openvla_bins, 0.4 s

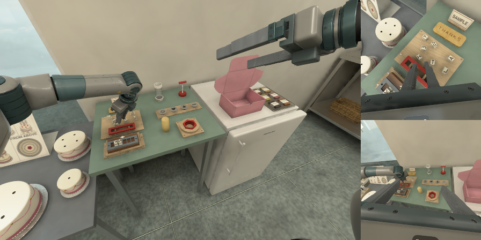R 154 -162 384, -59 -6 80, 81 -6 59, 128. L -308 -7 745, -45 53 72, 37 -62 69, 23. Base. Camera 571, 0 -74 -67

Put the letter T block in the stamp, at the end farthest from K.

128 128 128 128 128 128 255 127 118 156 131 158 164 46 128 128 128
